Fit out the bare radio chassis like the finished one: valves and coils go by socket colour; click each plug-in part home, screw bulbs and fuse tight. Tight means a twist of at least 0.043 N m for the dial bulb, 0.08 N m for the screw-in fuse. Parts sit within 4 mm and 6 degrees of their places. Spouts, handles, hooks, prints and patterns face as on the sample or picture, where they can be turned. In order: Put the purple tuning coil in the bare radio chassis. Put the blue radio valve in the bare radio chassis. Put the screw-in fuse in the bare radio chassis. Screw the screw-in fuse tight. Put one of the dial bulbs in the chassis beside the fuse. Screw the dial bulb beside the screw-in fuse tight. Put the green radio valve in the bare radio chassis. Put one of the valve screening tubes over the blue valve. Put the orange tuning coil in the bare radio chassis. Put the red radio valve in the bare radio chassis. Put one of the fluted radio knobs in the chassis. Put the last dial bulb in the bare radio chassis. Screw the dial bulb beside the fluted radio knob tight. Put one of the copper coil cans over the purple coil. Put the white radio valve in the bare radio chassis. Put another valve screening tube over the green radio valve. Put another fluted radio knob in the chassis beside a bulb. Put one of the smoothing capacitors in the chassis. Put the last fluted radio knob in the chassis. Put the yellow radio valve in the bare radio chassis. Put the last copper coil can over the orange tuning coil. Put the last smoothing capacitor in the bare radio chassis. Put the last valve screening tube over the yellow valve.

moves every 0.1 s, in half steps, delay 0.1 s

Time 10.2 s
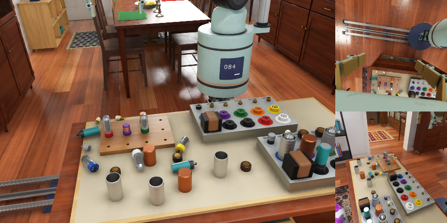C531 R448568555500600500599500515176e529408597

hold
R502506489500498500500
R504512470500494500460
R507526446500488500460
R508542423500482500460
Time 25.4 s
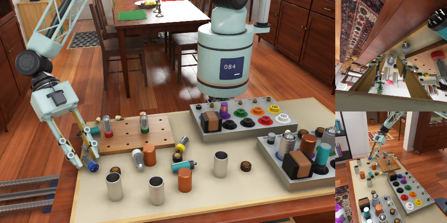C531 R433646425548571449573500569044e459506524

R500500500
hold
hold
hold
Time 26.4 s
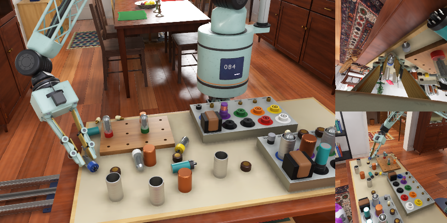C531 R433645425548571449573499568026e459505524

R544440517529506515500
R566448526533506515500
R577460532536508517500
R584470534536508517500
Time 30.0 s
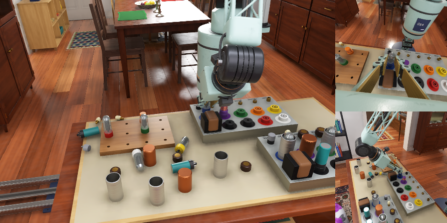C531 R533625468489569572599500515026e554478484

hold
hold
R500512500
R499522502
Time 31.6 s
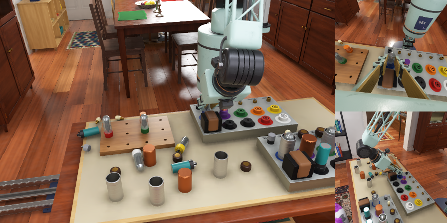C531 R533627469488569571599500516026e555479484

hold
hold
hold
R500488500
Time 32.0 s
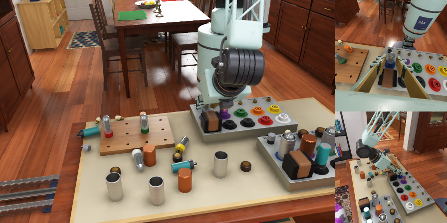C531 R534627468488569571599500516040e555479484

R500466500
R494444499500498500500
R483426497500492500500
R459436490500486500500
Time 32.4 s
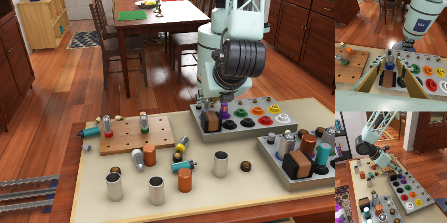C531 R533620468488569571599500516039e555474487

R427468482502480501500
R403500475503474499500
R397510474502472501500
R397510474501472503500
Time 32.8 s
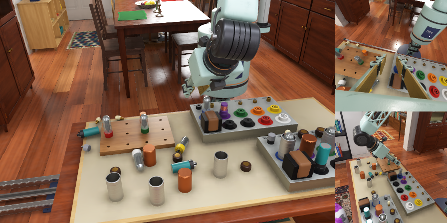C531 R519612464479570568595499530039e552470490

R396512471501472503500
R397512474501470503500
R397512474498470503500
R397512474498470503500
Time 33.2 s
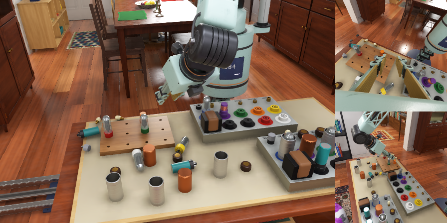C531 R496614458467570564588498548039e544474489

R395510473498470503500
R396510471498470503500
R398510472496470502500
R398512472496468502500
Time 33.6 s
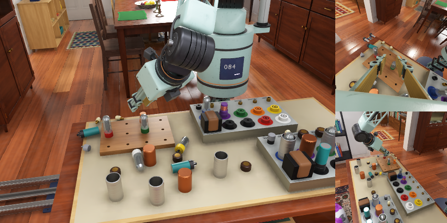C531 R474615452455570556577498564039e536477489

R397512474498468503500
R398516472498470503500
R400522473496470502500
R406534474496470502500
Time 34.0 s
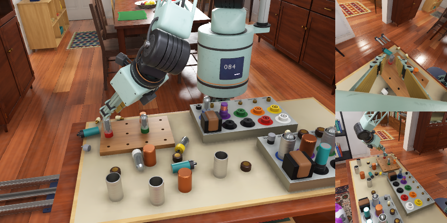C531 R452618446445570546562498578039e528479490

R416552478496470502500
R437566481496472502500
R462570489496476502500
R482560494496482502500
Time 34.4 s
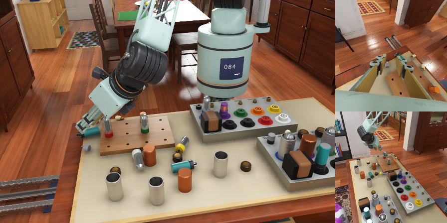C531 R434628441438571534546498589040e519485490

R495544497497488501500
R500526500
hold
hold
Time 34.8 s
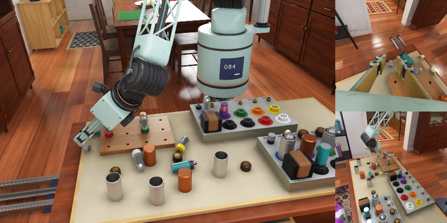C531 R431637441435571528539499592039e518489489

hold
R500502500
hold
hold
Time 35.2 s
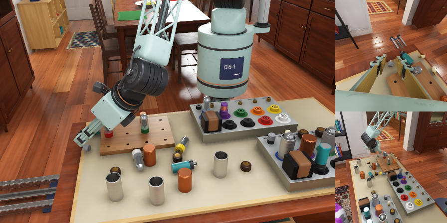C531 R431638441435571527538500592039e517489489

hold
R500506500499494502500
R501512503499490502500
R502520504500492500500
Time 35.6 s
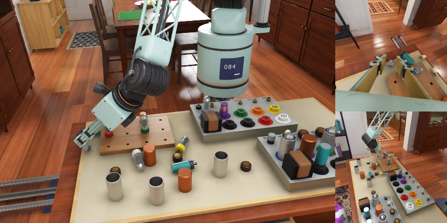C531 R431639441434571525536500593039e518489489

R502524501500494500500
R500526500
R500524500
R500522500
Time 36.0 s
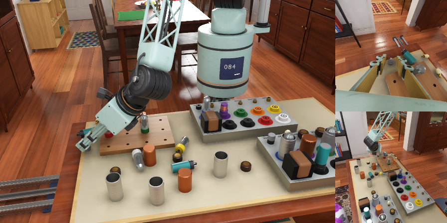C531 R432644441433570523533500595039e517490488

R500518500
R500510500
hold
hold
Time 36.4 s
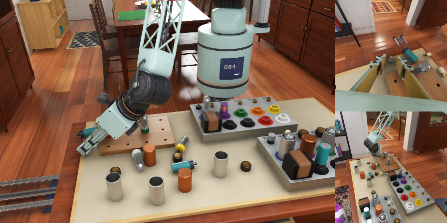C531 R432647441433570523533500595039e517493487

R498500499500500500472
hold
R500500500
hold
hold
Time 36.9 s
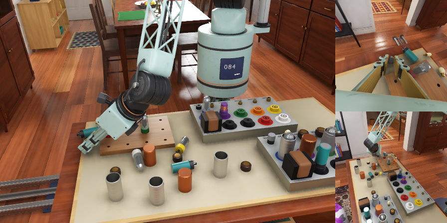C531 R431647441433570523533500595021e517493487

hold
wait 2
R500480500503500495500
R502456501509502489500
R504434505517504480500
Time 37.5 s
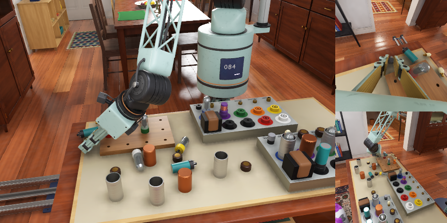C531 R431646441433571523532499595020e517492488

R508426507523506474500
R522422513523506469500
R542428520521506468500
R556442531520504466500
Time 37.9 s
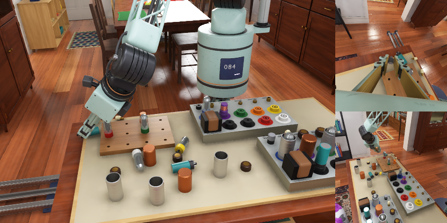C531 R434630442447577535533480592020e515485492

R567458535519504465500
R574472540517504464500
R579482540516504461500
R579488543513504459500
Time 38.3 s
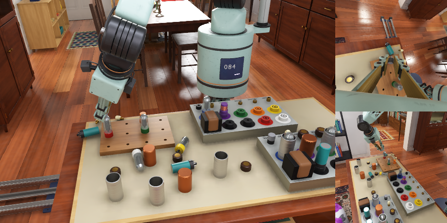C531 R448620450467583545526462589020e516478496

R579494543509504457500
R581492544507504457500
R580492541505504456500
R581494544501504456500
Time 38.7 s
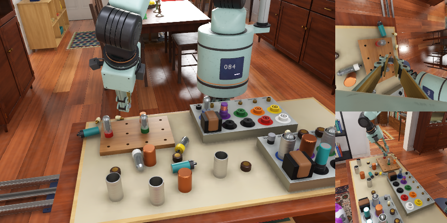C531 R465618459491586551514451586020e515473500

R580494541498504457500
R580492541495504457500
R580492541492504458500
R579492543488504458500
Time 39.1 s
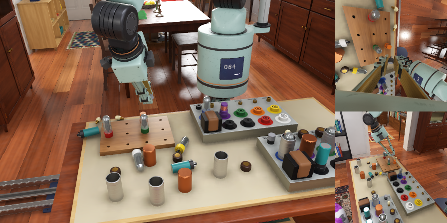C531 R483616468515586549499450587020e513467506

R580490541485504459500
R580492541483504462500
R580494541480504463500
R579500540478504463500
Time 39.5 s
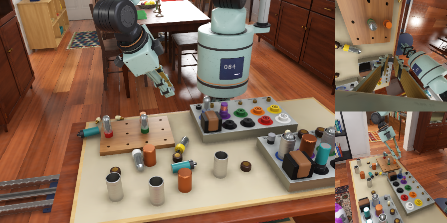C531 R500614477539583540488461591020e510460514

R577510539477504465500
R569530537475506469500
R559546530472506472500
R537554520475506476500
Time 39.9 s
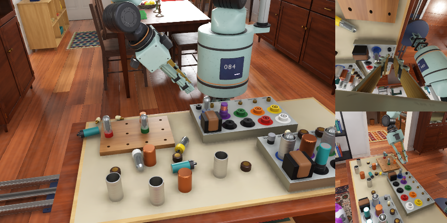C531 R517617486559577525483482597020e506456521

R520556510478506482500
R507548504487504490500
R501534503495502497500
R500516500
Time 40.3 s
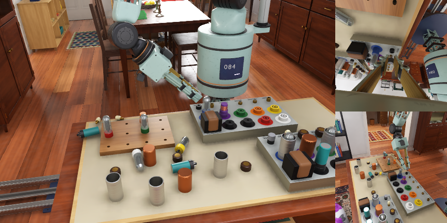C531 R523629488570571512484499599020e496463520

R502504501499500502500
R502500501
hold
hold
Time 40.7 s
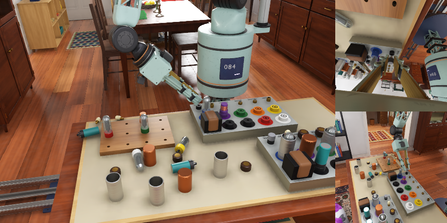C531 R523631488569571511485500599020e496464520

R502508501
R502516501
R502518501
R500514500
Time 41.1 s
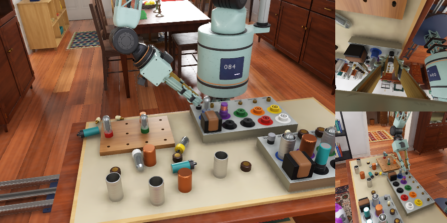C531 R523632489570571511485500599020e495465519

R500508500
hold
hold
hold
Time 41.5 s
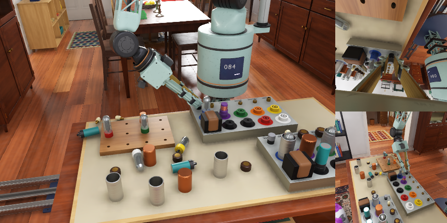C531 R523634489570571511485500599020e494467518

R500504500
R500506500500500500512
hold
R498502499
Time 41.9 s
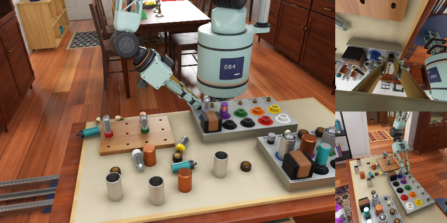C531 R523635489569571511485500599020e494467518

hold
R500500500500500500497
R502496501498500508500
R502496501497498517500
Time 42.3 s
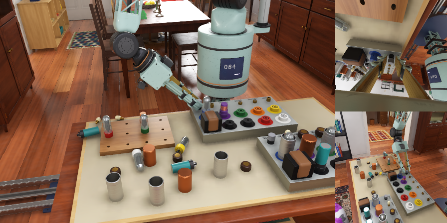C531 R523635489570571511485500599031e494467518

R504492500495496527500
R504492500494496534500
R506488501494496538500
R504490500494496538500
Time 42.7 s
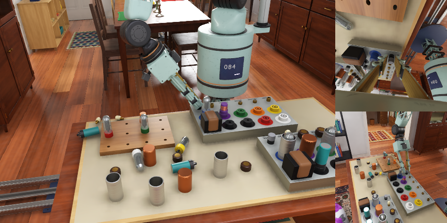C531 R524634489556582509483501599030e504457521

R507490500493496540500
R508492502494496541500
R511494502495494539500
R509498501494494538500
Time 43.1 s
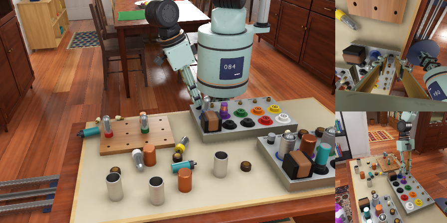C531 R525632489530595505480501598030e522443525

R509500501496496535500
R509500501497498528500
R507504500497498521500
R504504500499498513500
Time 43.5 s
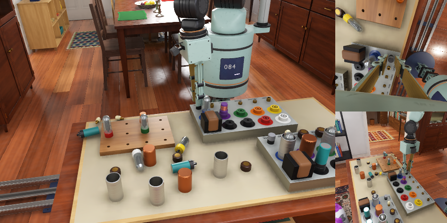C531 R527632489506600501477500597030e537437526

R501504498500498507500
hold
R500500500500500500500
hold
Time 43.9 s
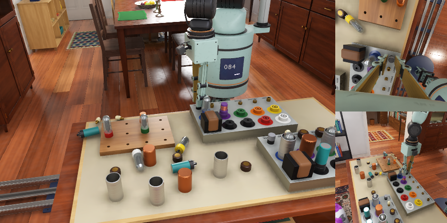C531 R527633489500600500476500597030e541436525

hold
R501500503
R501500503500500500485
R501500503
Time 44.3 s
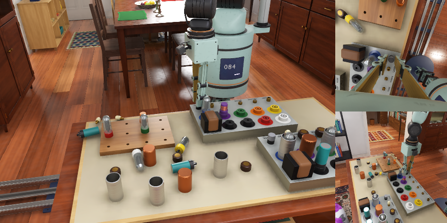C531 R528633489500600500476500597030e540436525

hold
hold
R499500502500506500500
R499502502500534500500
